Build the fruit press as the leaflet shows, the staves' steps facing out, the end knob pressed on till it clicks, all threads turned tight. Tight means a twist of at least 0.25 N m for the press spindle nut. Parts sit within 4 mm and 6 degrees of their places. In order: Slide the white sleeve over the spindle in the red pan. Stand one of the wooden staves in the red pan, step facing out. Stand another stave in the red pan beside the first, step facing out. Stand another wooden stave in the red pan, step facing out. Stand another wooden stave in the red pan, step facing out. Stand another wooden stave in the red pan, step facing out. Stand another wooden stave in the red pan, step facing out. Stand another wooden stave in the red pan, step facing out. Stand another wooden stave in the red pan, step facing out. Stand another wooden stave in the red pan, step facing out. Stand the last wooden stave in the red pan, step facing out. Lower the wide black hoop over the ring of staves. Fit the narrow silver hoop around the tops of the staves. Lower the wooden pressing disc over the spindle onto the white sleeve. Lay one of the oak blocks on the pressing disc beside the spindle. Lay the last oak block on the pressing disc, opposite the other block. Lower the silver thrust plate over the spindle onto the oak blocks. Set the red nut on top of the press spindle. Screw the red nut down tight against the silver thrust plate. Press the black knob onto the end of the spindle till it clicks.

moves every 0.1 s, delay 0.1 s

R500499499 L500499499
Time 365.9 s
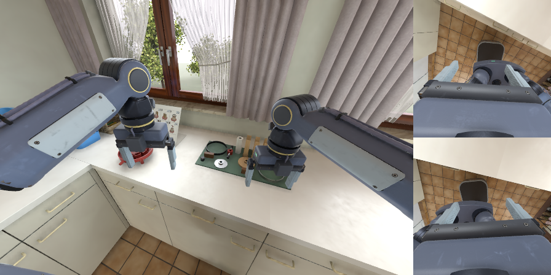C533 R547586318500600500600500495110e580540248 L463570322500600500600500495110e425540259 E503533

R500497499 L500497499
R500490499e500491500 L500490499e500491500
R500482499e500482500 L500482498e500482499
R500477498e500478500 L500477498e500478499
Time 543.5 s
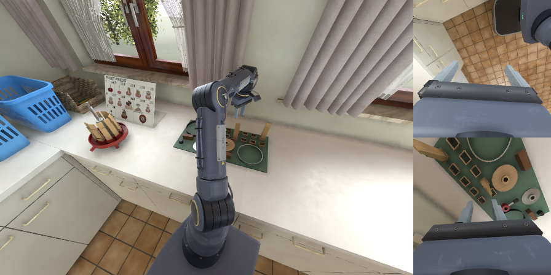C546 R551620409500600499416499445042e506556346 L376572253501600500572500430110e422538195 E439546

R566499495500539500500
R563500494500538499500
R559501493501538499500
R544503493501530500500
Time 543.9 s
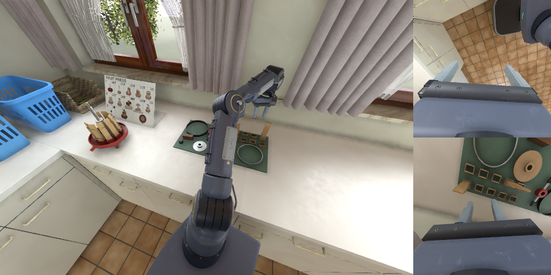C546 R578620408500600499400500499042e523569354 L376572253501600500572500430110e422538195 E439546

R528504494500520500500
R514508497500511500500
R505510499
R501507498
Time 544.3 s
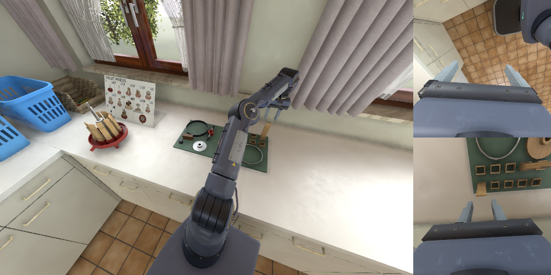C546 R592623406499600500405499532042e535576354 L376572253501600500572500430110e421538195 E439546

hold
hold
R500499499
hold
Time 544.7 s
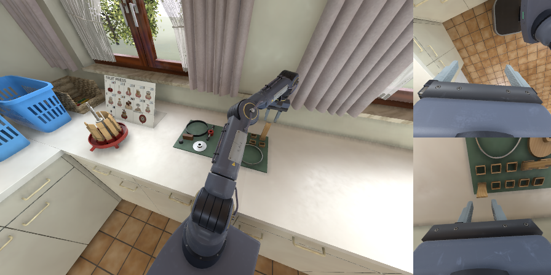C546 R592625406500600500405500532042e535576354 L376572253501600500572500431110e422538195 E439546

hold
hold
R499499498
hold
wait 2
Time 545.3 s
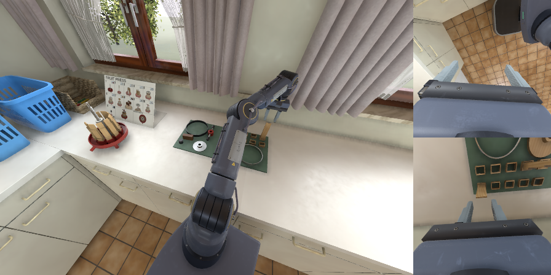C546 R592625406499600500405500532042e534576354 L376572253501600500572500430110e422538195 E439546

R500507499
R500517499
R500526499e490508507
R500530499501499499500
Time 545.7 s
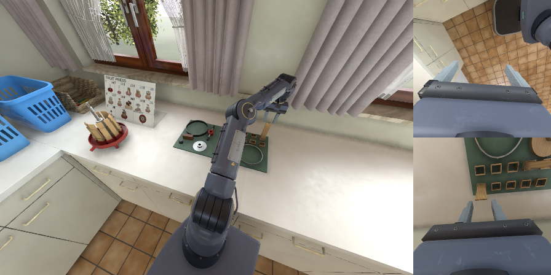C546 R592630406499600500405500532042e533577355 L376572253501600500572500430110e422538195 E439546

R500526499
R500517498500500500500
R500507498
hold
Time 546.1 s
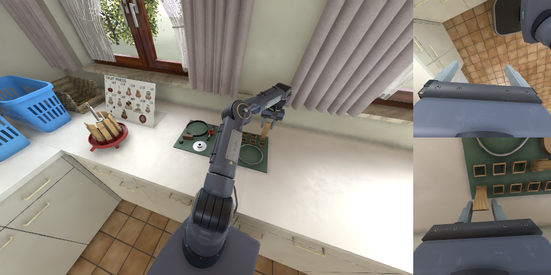C546 R591640406500600500405500532042e530580358 L376572253501600500572500430110e422538195 E439546

hold
R501499498500500500460
R501499498500500500460
R500500499500500500460
R500499499
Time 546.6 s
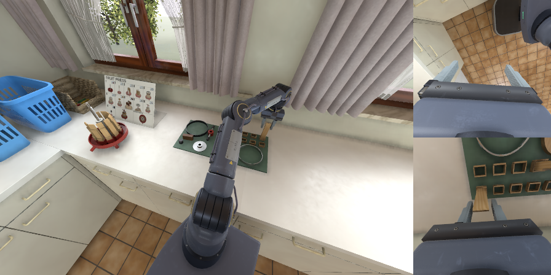C546 R591640406500600500405500532035e530580358 L376572253501600500572500431110e422538195 E439546

R500499499500500500472
hold
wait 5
R501490498
R500480498
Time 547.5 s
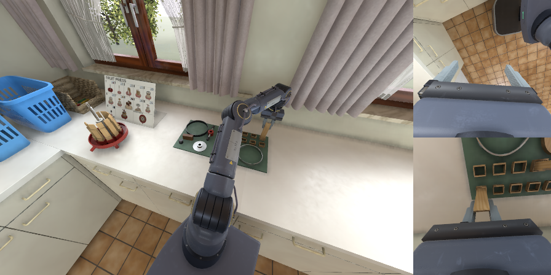C546 R591640406500600500405500532027e530580358 L376572253501600500572500430110e422538195 E439546

R500464495
R498451491
R494441483
R489438477
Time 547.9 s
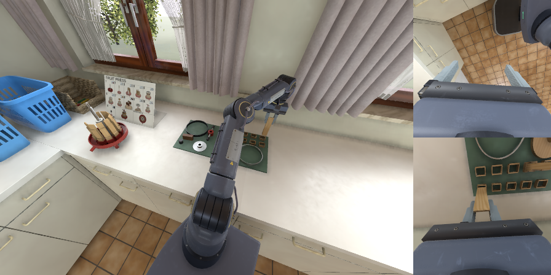C546 R591626405500600500405500532027e531575355 L376572253501600500572500430110e422538195 E439546

R485440476
R484446479
R487461486
R491475491
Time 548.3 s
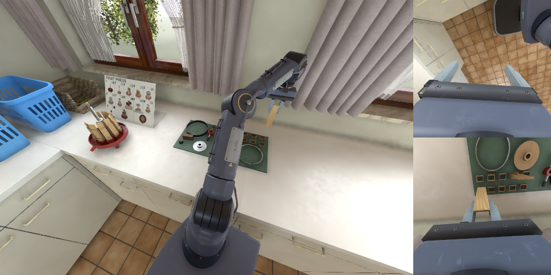C546 R585601396500600500405500532027e527562348 L376572253500600500572500431110e422538195 E439546

R496488495
R499496497
hold
hold
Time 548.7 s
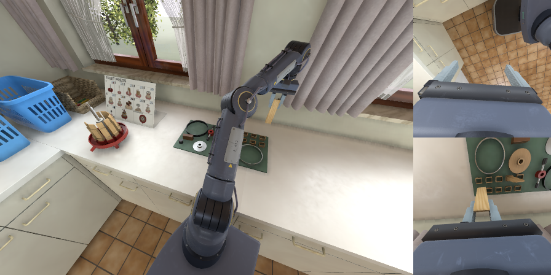C546 R583595394500600500405500532027e526560346 L376572254500600500572500430110e422538195 E439546

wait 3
R501499498
hold
hold
R500499498
hold
B503500500
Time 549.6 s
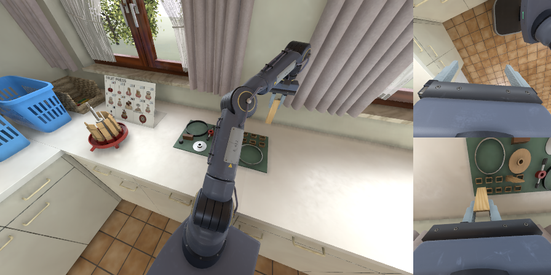C546 R583595394500600500405500532027e526560345 L376572253501600500572500430110e422538195 E439546

B510502500
B521504500
B533506500
B543508500
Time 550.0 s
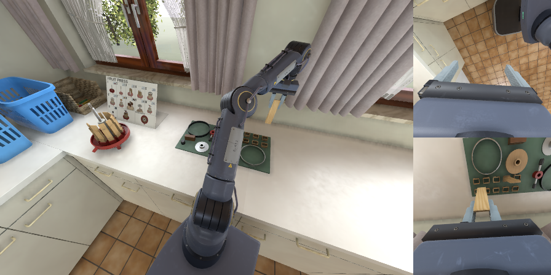C546 R583595394500600500405500532027e527560345 L376571253500600500572500431110e422538195 E439546

B551509499
B559510499
B562511499
B565512500
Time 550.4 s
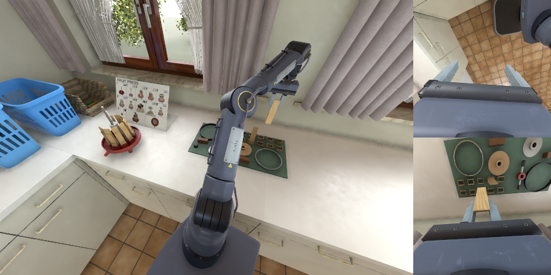C546 R583595394500600500405500532027e529560344 L376572253500600500572500431110e425538194 E439546

B566512500
B565512500
B561511499
B554509499
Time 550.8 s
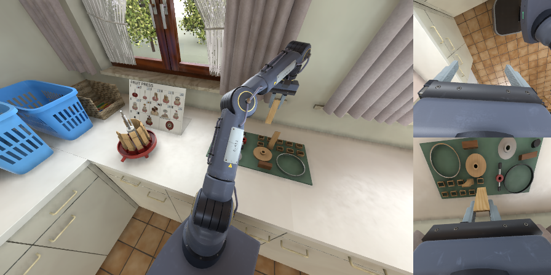C546 R583595394500600500405500532027e530560344 L376572253501600500572500430110e425538194 E439546

B548508500
B538507500
B529505500
B518503500
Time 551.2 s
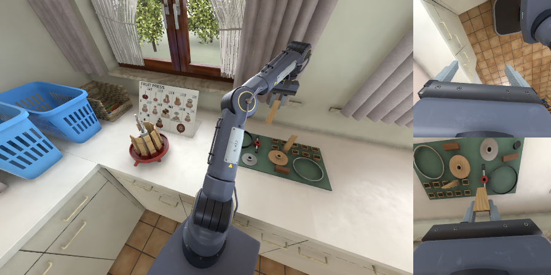C546 R583595394500600500405500532027e529560345 L377572253501600500572500430110e424538194 E439546

hold
hold
hold
hold
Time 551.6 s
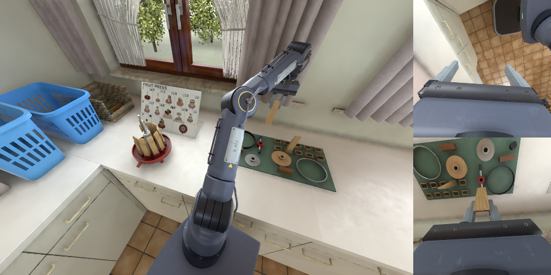C546 R583595394500600500405500532027e526560346 L377572253500600500572500430110e422538195 E439546

hold
hold
hold
hold
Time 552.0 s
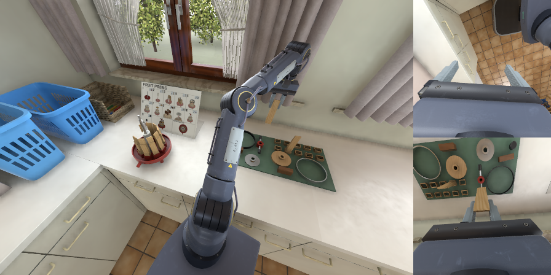C546 R583595394500600500405500532027e526560345 L376572253501600500572500431110e422538195 E439546

E489500
E466500
E442500
E433500
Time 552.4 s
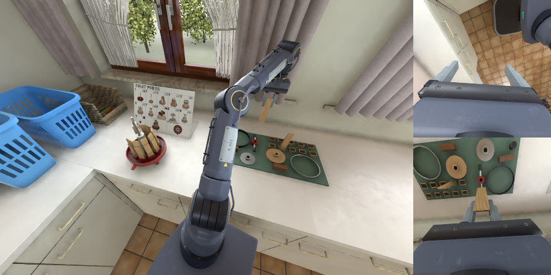C546 R571595399500600500403500524027e518560347 L375572244501600500577500436110e425538189 E435546

E447500
hold
hold
hold
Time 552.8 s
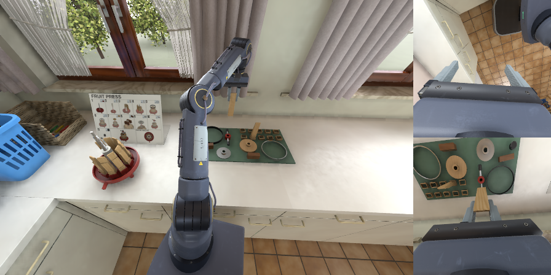C546 R533595410500600500400500503027e493560348 L375572217500600500589500454110e435538174 E422546

hold
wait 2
R492498499500498500500
R480496500500494500500
R464493502500482500500
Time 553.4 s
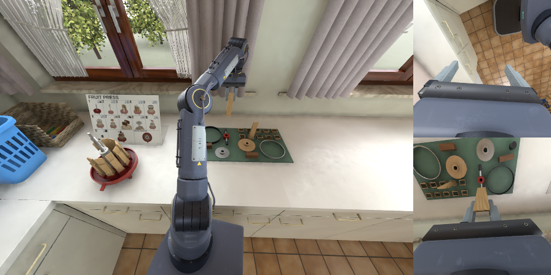C546 R531595411500600500400500502027e491559348 L375572216500600500589500454110e435538173 E422546

R452492502500470500500
R443491502500459500500
R441490500500454501500
R441489497500454501500
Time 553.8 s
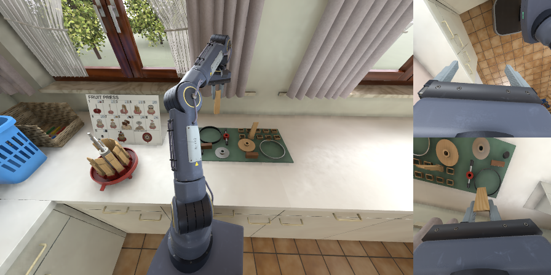C546 R511592412501600500408501462027e482554343 L375572216500600500589500454110e436538173 E422546

R439488494500454501500
R438487490500457500500
R436486485500459500500
R437486480500464501500
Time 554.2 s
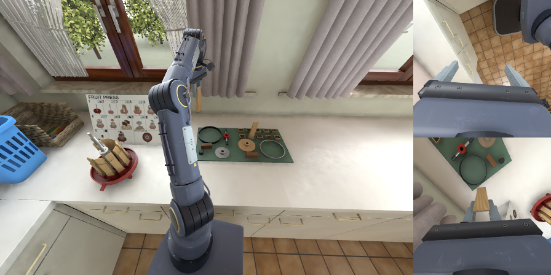C546 R485588411500600500452500413027e475549335 L375572216500600500589500454110e436538174 E422546

R439486476500469501500
R438485470500472500500
R441486466499476500500e488491478
R443487462499479501500
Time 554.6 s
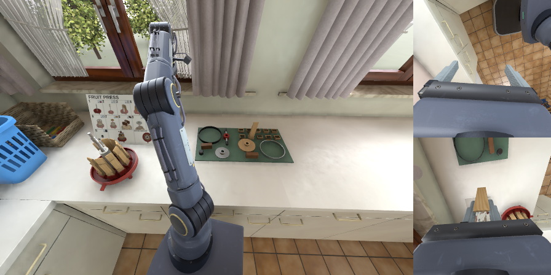C546 R458582401500600501498501400027e471544326 L375572216500600500589500454110e436538174 E422546

R445488459500482501500
R447489456500485500500
R448490453499487500500
R449493451499488500500
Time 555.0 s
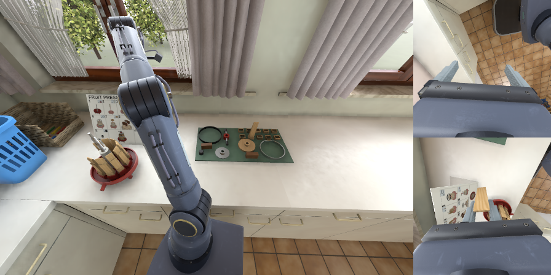C546 R434577384500600501526501404027e468540317 L375572216500600500589500454110e436538174 E422546

R450495451500489500500
R451497449500491501500
R451500449500492501500
R451504448500493500500
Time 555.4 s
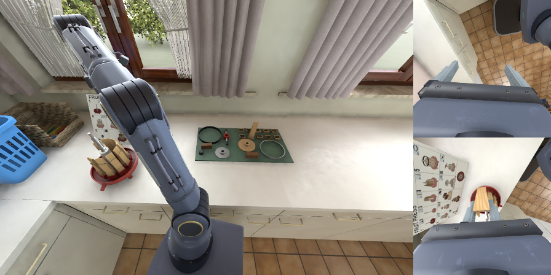C546 R412575364500600500541500409027e464539309 L375572216500600500589500454110e436538174 E422546

R452508450499494500500
R452513452499494501500
R452520454500495501500
R452529460500496500500
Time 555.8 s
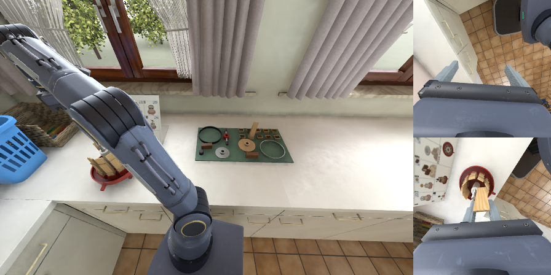C546 R390579343500600500550500413027e455540302 L375572216500600500589500454110e436538174 E422546

R453536469500496500500
R456547482500497501500
R462555495500497501500
R476556510
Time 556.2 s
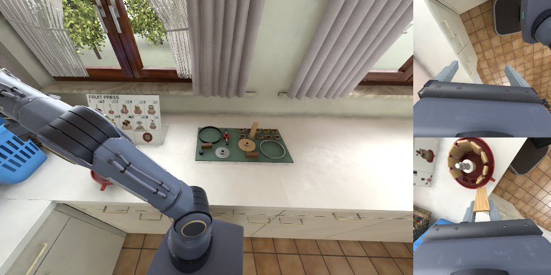C546 R370594329501600500555500416027e441548298 L375572216500600500589500454110e436538174 E422546

R489552519
R504540522e494507506
R515526519e503499504
R518515514e507495503
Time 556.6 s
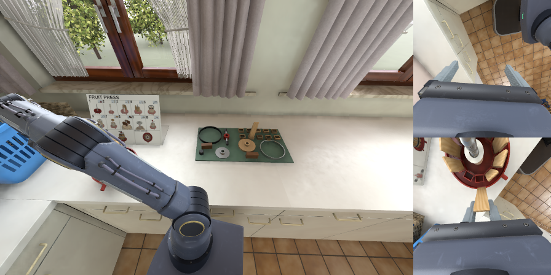C546 R364616335500600500556500417027e434554299 L375572216500600500589500454110e437538174 E422546

R514511509e505496503
R508508505e501499502
R504507501e498501501
Re498501500
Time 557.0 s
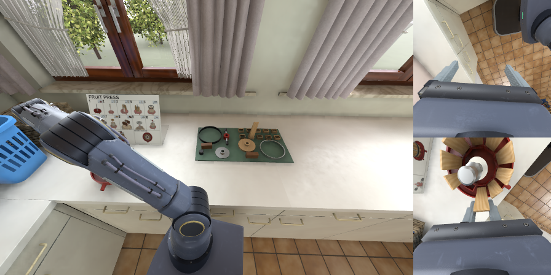C546 R369622339500600500556500417027e436552300 L375572216500600500589500454110e436538174 E422546

hold
R501499500
hold
hold
hold
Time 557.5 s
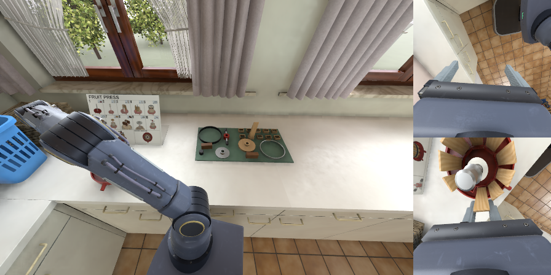C546 R369623340500600500556500417027e436552300 L375572216500600500589500454110e436538174 E422546

hold
hold
R501499500
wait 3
R501500500500499499500
R500501500
R500504500
R501507499
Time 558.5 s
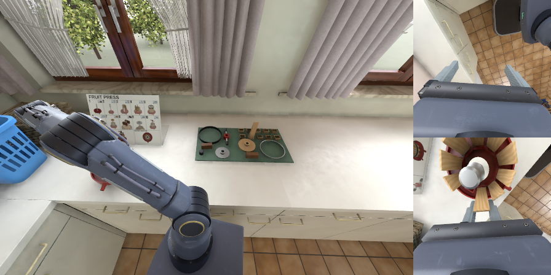C546 R369623340501600500557500418027e435553301 L375572216500600500589500454110e436538174 E422546

R502511499
R501514500
R501512500
R501509500
